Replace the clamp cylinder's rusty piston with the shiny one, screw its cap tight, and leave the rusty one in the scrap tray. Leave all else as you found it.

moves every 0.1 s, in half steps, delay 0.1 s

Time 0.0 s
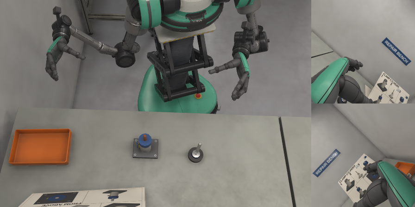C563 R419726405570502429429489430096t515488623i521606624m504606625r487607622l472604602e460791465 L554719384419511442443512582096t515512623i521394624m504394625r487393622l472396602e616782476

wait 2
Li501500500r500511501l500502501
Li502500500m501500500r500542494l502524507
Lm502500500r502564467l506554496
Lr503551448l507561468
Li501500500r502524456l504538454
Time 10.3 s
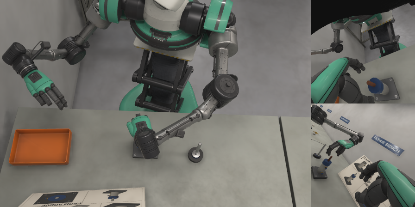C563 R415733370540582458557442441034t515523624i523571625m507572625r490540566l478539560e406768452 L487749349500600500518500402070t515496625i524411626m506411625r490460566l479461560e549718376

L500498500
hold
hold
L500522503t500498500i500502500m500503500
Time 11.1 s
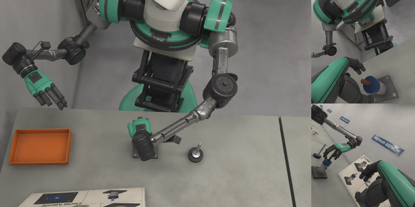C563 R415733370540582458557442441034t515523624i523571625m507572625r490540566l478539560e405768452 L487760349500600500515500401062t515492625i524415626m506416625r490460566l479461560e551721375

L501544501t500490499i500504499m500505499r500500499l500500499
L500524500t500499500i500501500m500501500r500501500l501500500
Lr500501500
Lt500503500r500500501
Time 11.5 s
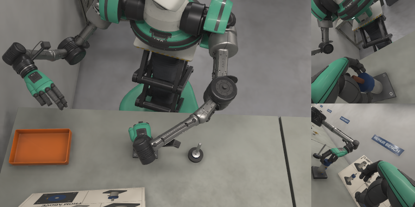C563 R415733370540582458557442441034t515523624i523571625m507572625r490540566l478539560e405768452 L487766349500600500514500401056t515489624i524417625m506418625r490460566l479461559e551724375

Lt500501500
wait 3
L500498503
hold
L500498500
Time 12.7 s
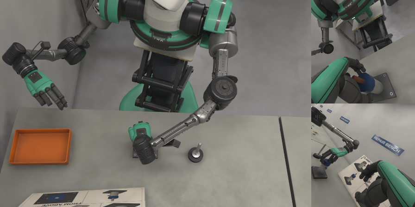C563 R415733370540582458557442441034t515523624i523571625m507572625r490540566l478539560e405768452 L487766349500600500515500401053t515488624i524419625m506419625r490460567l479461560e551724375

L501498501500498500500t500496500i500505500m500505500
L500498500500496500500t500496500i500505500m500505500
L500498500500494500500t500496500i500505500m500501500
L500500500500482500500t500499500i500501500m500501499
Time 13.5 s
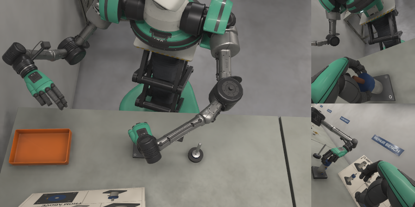C563 R415733370540582458557442441034t515523624i523571625m507572625r490540566l478539560e405768452 L487766349500600500538500407041t512481624i524425625m507425625r490460564l479461558e559726375

L499498501500460500500t511455482i497525493m499525491r500500497l501500498
L497496500500460500500r500500497l501500498
L497496500500456500500t515455482r500500497l500500498
L499498499500444500500
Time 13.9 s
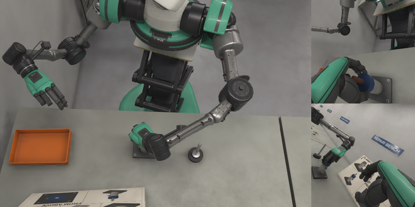C563 R415733370540582458557442441034t515523624i523571625m507572625r490540566l478539560e405768452 L487766350500600500561500421040t507481624i526427625m507425625r490460561l479460555e568726376

L499498499500428500500t517454481i495523493r500499497l500500498
L501498499500410500500e583490520
L503498500500400500500
R501498501 L503498503500396500500i496525492m499522492r499499498l500499499
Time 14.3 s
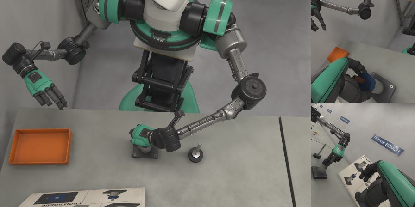C563 R415733370540582458557442441034t515523624i523571625m507572625r490540566l478539560e405768452 L487766349501600500594499465040t517481625i525425626m506426625r490460558l479460553e583725379

L503498506500398500500
L503498506501402501500t505454481i497526492l500499499e539468518
L501498507501404499500
L501498507501400499500t504455481r500498499l500499499e492494497
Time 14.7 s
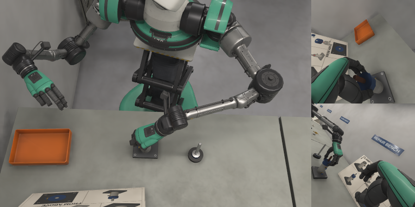C563 R415733369540582458557442441034t515523624i523571625m507572625r490540566l478539560e405768452 L487766349500600500593500536040t519481624i524425626m505427625r490459557l478459552e591719383

L500500506500396497500
L500500506500394497500
L499500504500394497500
L499500504501394496500t503455481e416488473
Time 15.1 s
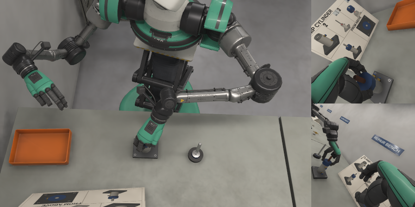C563 R415733369540582458557442441034t515523624i523571625m507572625r490540566l478539560e405768452 L487766349499600500544500590040t518481624i524425626m505427625r490457556l478458551e583719379

L499500504501392496500e404478475
L497502503501392496500
L497502503501392496500e396472489
L500502503504394496500e398444501
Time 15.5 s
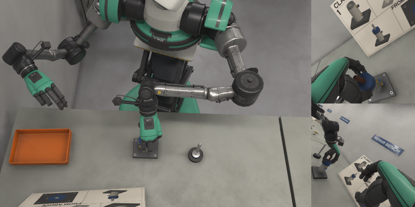C563 R415733370540582458557442441034t515523624i523571625m507572625r490540566l478539560e405768452 L487766349498600499469500595040t516481624i524425625m505426625r490457556l478458551e564715375

L500502503504394496500e399432511
L499502501504392496500e399438519
L499502501504392496500e409446526
L499502501503412497500e430468523
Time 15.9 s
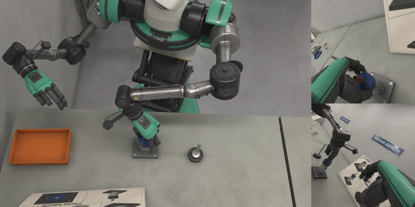C563 R415733370540582458557442441034t515523624i523571625m507572625r490540566l478539560e405768452 L487765349499600499412500547040t516481624i525425625m505427625r490457556l478458551e544702379

L500502500501440499500
L500502500501468499500e481500507
L500502500501486499500
hold
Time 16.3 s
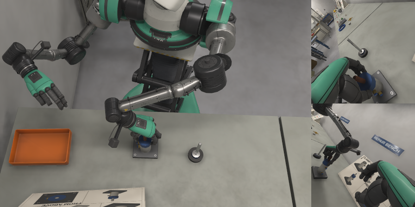C563 R415733370540582458557442441034t515523624i523571625m507572625r490540566l478539560e405768452 L487765349500600499401500510040t516481624i525425625m505427625r490457556l478458551e538701381

hold
L500500500501502501500t503458485i497524493m500519493
L500500500501504501500t501480496i498511498m500509498
L499500499501506499500t500501500i500499500m500500501
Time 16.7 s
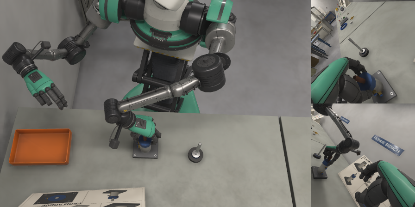C563 R415733370540582458557442441034t515523624i523571625m507572625r490540566l478539560e406768452 L487765349500600499400500510040t516481625i525425625m505427625r490457556l478458551e539701381

L499500499501510499500m500499500
L500500500500530500500t500501500i500498500m500498500
L500500500500554503500t500501499i500499500m500498499
L499500501500580503500t500503500i500497500m500497500e544470499
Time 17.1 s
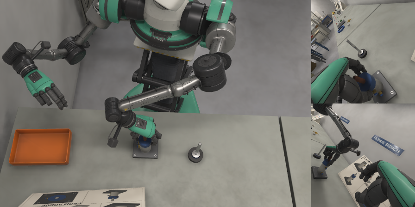C563 R415733370540582458557442441034t515523624i523571625m507572625r490540566l478539560e406768452 L487765349500600500403500525046t517484625i524422625m505424626r490457556l478458551e542699381

L499498501499600501500t499508500i500492500m501492500r500502504l500502504
L500498503499610501500t499506500i500493500m502492500r500501504l500501503e576468502
L501498501499612501500t499503500i499497500m501495500r500502507l501502506
L501498501499612501500t499499500i499502500m501501500e596486505
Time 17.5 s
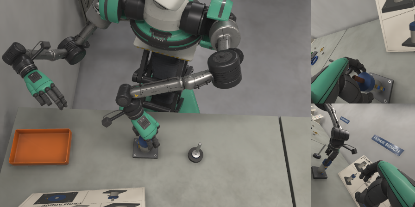C563 R415733370540582458557442441034t515523624i523571625m507572625r490540566l478539560e406768452 L487765349500600500444500583059t516490624i524415625m506415625r490459559l478460554e557693381

L501498501499612501500m500503500r500500504l500500503
L501498501499612501500i500502500r500500502l500500502e603506512
L501498501500610503500r500500502
L503498500500606503500
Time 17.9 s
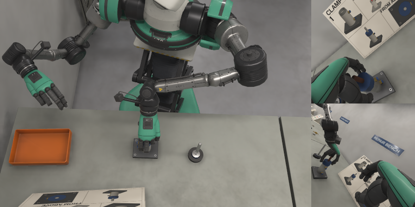C563 R415733370540582458557442441034t515523624i523571625m507572625r490540566l478539560e405768452 L487765350501600500522500598056t515489624i524418625m506418625r490459564l478461558e577694383

L501498499499600504500l501500501e568530513
L503500497499592504500r500500501
L501498496500584503500
L501498496500580503500
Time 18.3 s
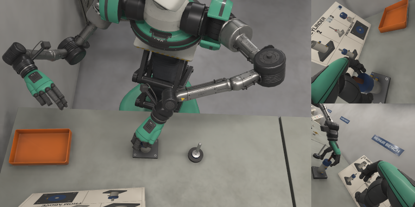C563 R415733370540582458557442441034t515523624i523571625m507572625r490540566l478539560e405768452 L487765350501600499580500559056t515489624i524418625m506418625r490460566l479461559e588700385

L501500496500580503500
L503502494501582501500
L503502497503588500500
L501502499501600501500
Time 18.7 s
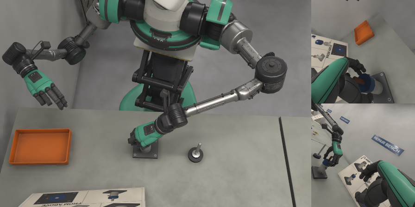C563 R415733370540582458557442441034t515523624i523571625m507572625r490540566l478539560e405768452 L487765349501600499600499504056t515489624i524418625m506418625r490460566l479461559e587711382

L500502500501608501500e427538470
L500502500501612501500
L499500499500614500500
L500502500500614500500e380508485
